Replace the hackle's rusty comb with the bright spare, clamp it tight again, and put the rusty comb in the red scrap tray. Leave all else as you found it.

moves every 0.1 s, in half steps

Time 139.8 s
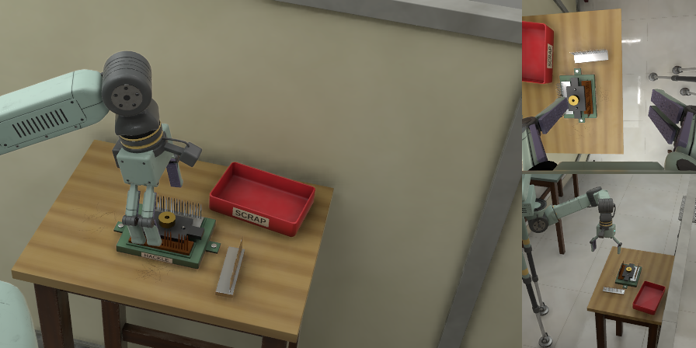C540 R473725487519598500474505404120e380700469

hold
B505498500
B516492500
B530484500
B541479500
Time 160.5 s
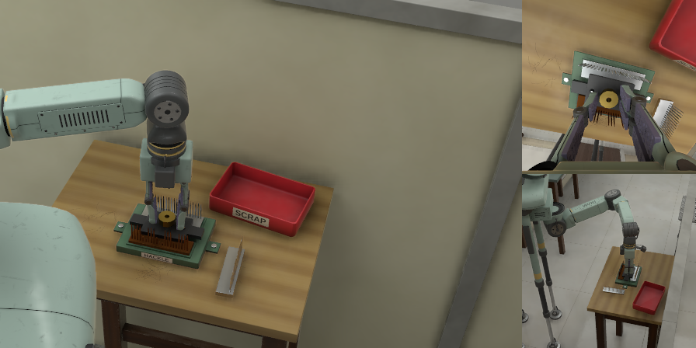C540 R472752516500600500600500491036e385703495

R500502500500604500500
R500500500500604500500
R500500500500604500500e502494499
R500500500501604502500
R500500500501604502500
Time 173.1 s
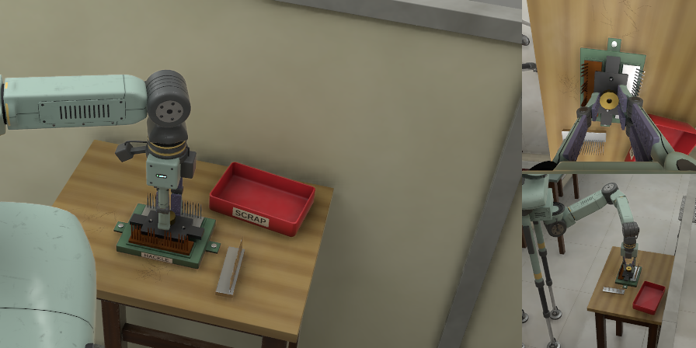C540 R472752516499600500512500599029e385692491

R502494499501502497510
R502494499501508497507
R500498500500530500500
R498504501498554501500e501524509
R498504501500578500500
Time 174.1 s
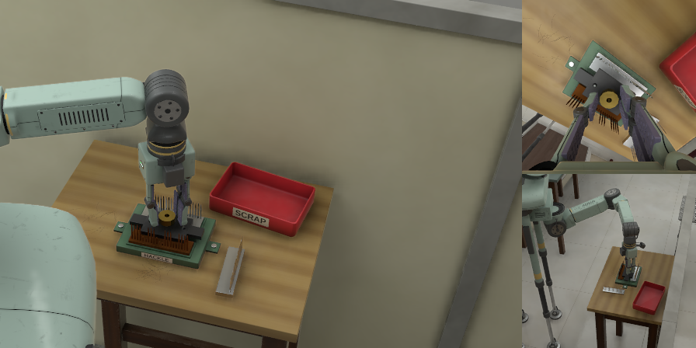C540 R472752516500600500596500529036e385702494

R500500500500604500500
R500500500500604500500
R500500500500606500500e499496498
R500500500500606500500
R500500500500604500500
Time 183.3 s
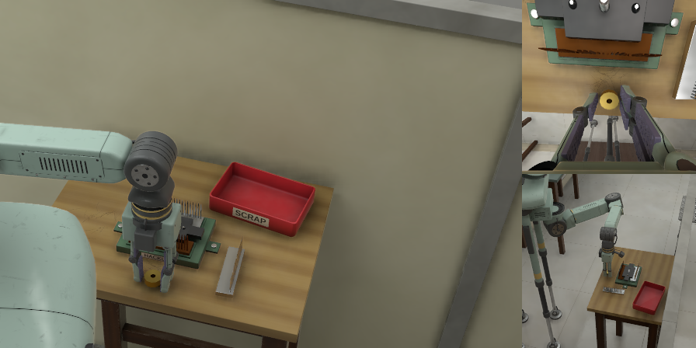C540 R468762489500600500598500483037e379711494

hold
hold
R501496502
R500488500
R500470500
R500444500502502499500
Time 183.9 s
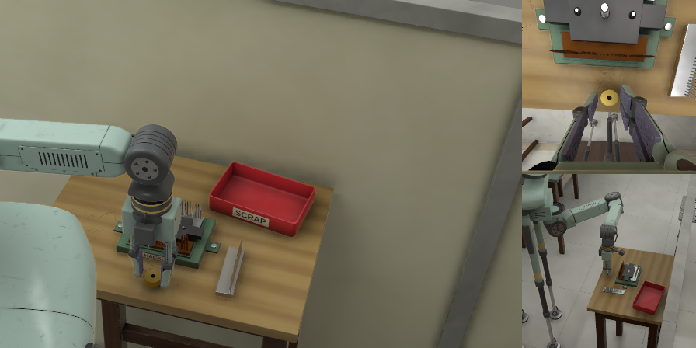C540 R468757489500600500598500483037e379709494

R503426505507510496500
R510422512514522491500
R519436523523540488500
R527460535534560486500e496510500
R533482541537574491500
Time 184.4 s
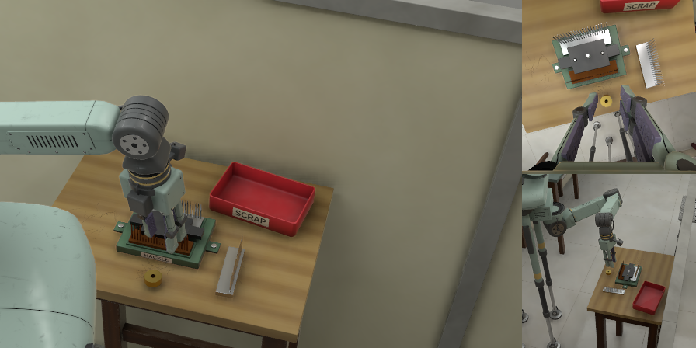C540 R473741495513598518585498448037e378704493

R534494542531578500500
R535500540524578508500
R535500540518578517500
R535500540508578523500
R532500539497578528500
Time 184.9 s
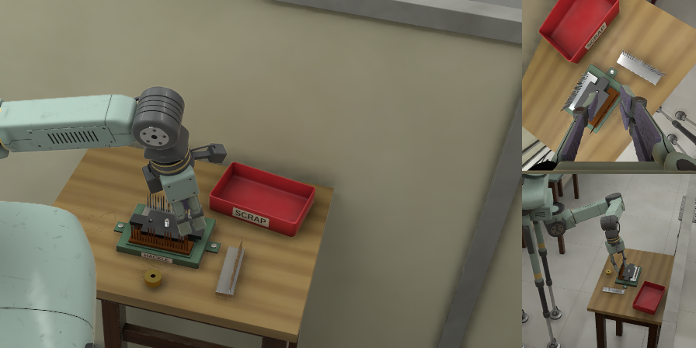C540 R482741506516597521528516405037e384707496

R530504536486576530500e562478513
R526510531477568531500e570472510
R519524523477554524500e555476505
R511546514487532513500e531494504
R504558507494516506500
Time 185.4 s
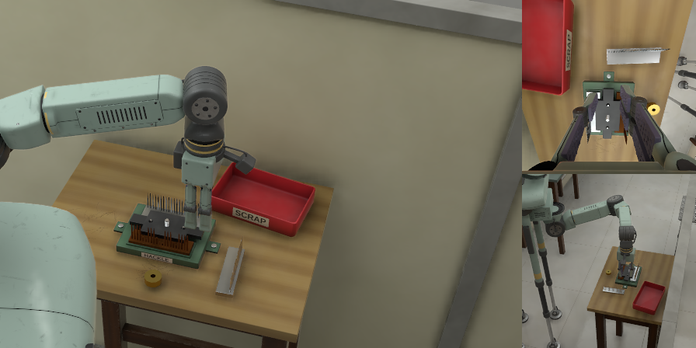C540 R487748512500600500479500402037e399703498

R503556501
R500542500
R498526501
R500512500
R500506500
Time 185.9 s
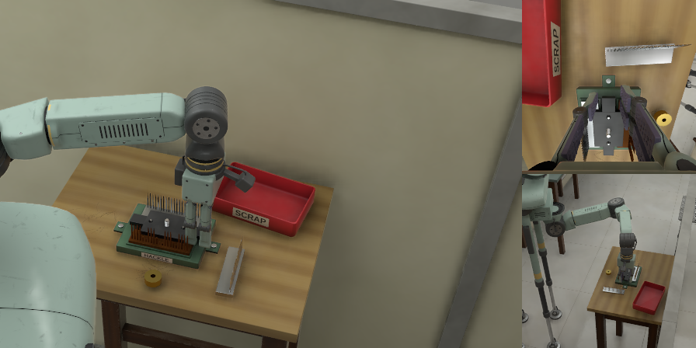C540 R487756512500600500478500403037e399707499

R500504500
hold
hold
hold
R500500500500500500474
hold
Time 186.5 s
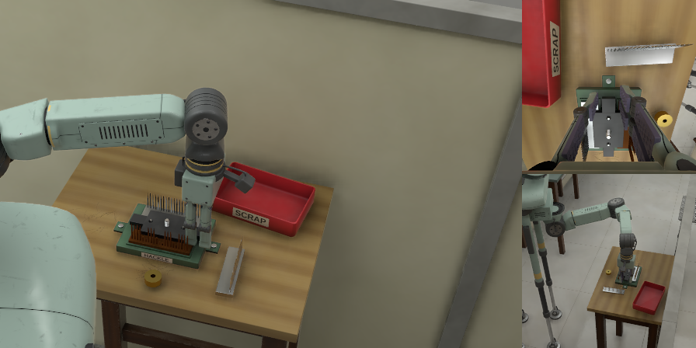C540 R487757513500600500478500403033e399707499

hold
hold
hold
hold
hold
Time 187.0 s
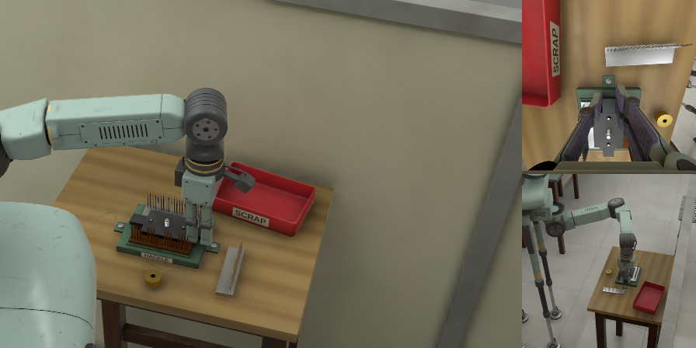C540 R487757513500600500478500403022e399707499

hold
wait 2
R500496500
R500492500
R500484500
R500474500
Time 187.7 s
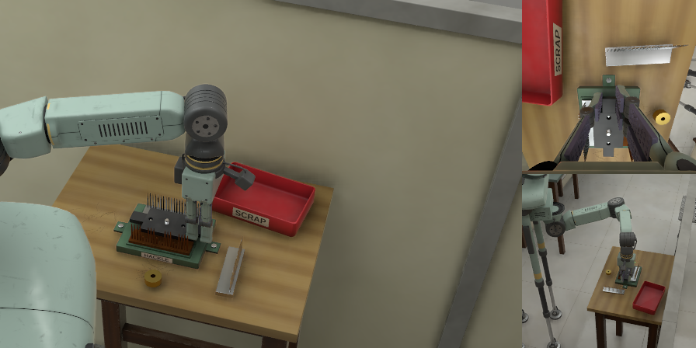C540 R487754513500600500478500403022e399707499

R500460500
R500452500
R498452508
R495458522
R491476549
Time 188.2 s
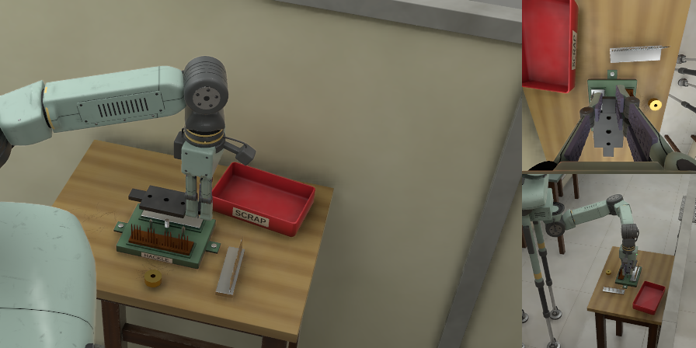C540 R487743516500600500478500403022e400701498

R486494575
R480512596
R479530598
R482554584
R489572564
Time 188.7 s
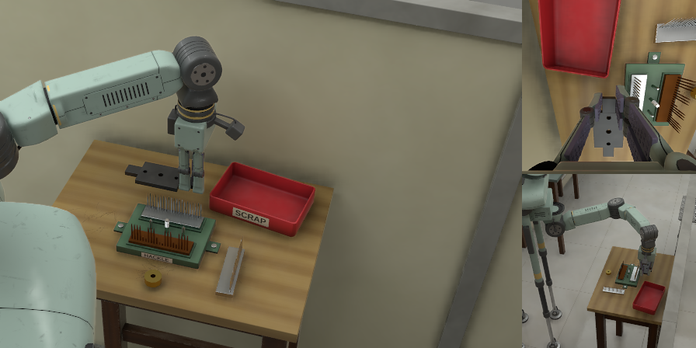C540 R482751539500600499478499403022e402705499

R494572535
R497560514
R498538504
R500520500
R500510500
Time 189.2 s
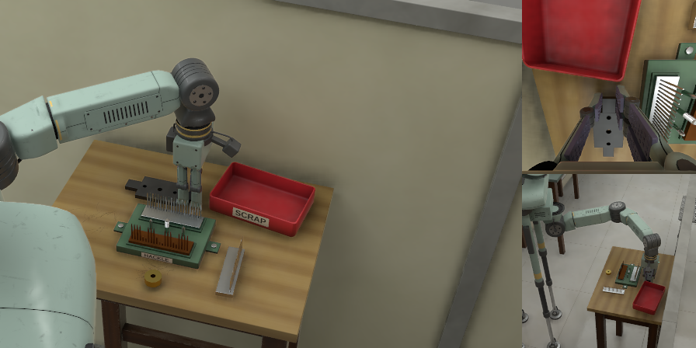C540 R481763542500600500478500403022e402712501

R500506500
hold
hold
R500502500500500500540
R500500500500500500540
R500500500500500500540
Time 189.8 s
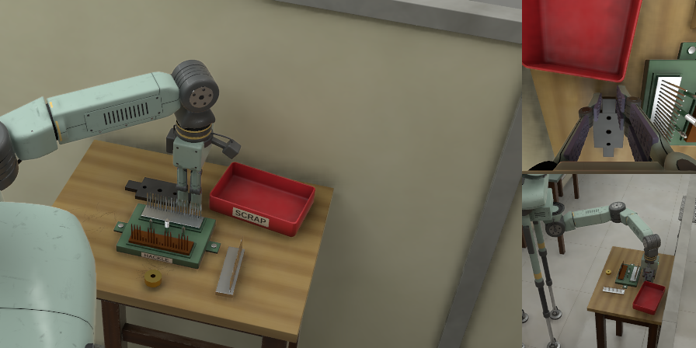C540 R481763542500600500478500403027e402712501

R502500499500500500540
R500500500500500500540
R500500500500500500540
R500500500500500500540
R500500500500500500540
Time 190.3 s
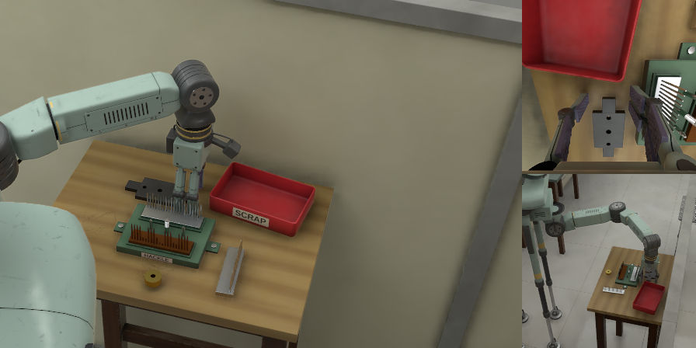C540 R481763542500600500478500403070e402712501

R500500500500500500540
R499500498500500500540
R500498496498500501500
hold
R499494491
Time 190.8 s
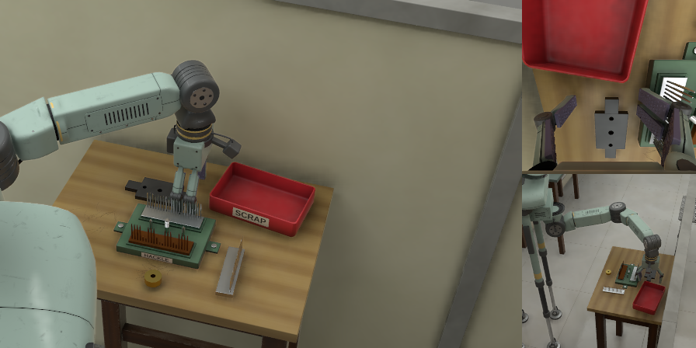C540 R482764543500600501478501402105e402712501

hold
hold
hold
hold
hold
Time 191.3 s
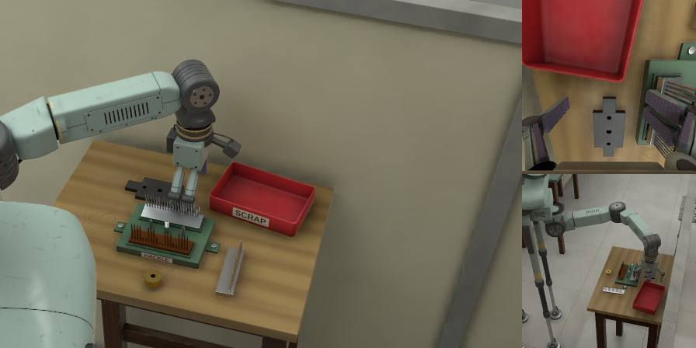C540 R481763542500600500478500402117e402712501

R501496497
R501490497
R501472497
R499446498
R499430498502502499500
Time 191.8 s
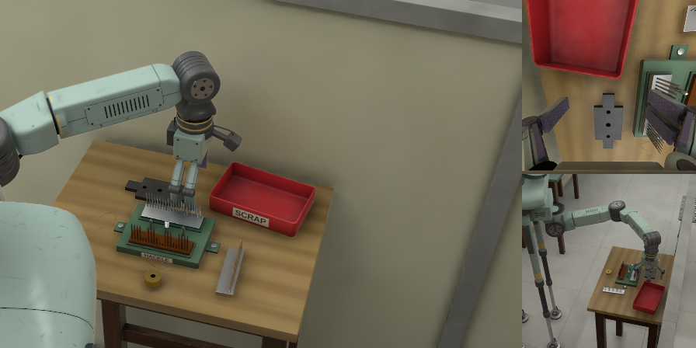C540 R481757542500600500478500402118e403709500

R500428496505506497500
R496442486513520494500
R490464473523538492500
R485484462532556491500
R483494451535568495500e417510481
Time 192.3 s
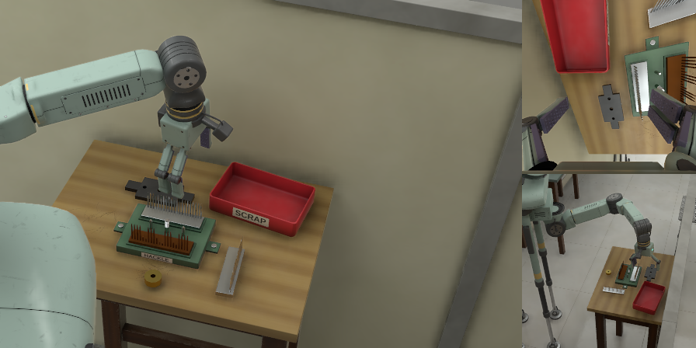C540 R480744537508598516453517413119e392703497

R481498444532574501500
R482500442523574509500
R482500442511574517500
R480502442503574524500
R479502440491574527500
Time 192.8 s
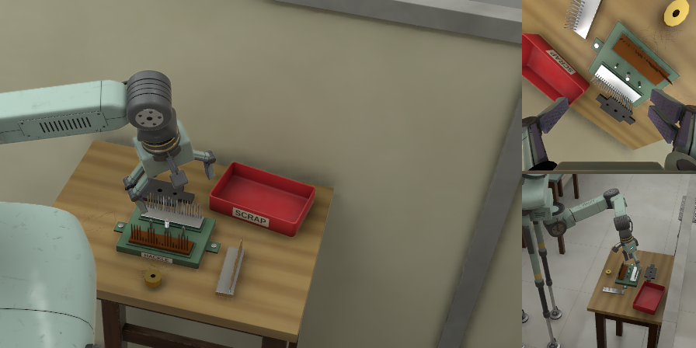C540 R474744521514596526408522469119e378704493

R479502440479574530500
R483506447473568529500e521496508
R486512459473552522500e521484503
R492528472479534516500e515494505
R497550488488516507500
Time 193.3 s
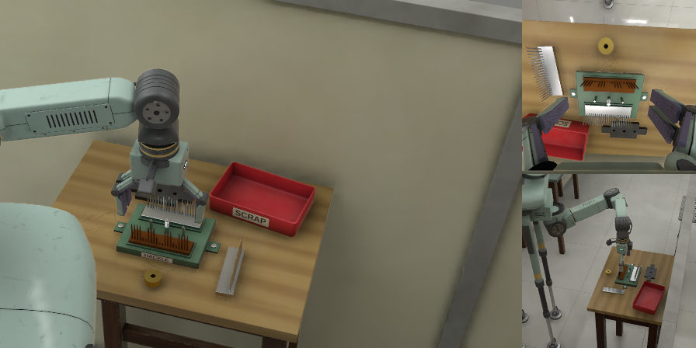C540 R470747509501600502402500520119e382702494

R498564497
R499562498
R500546500
R500528500500500500500
R500514500
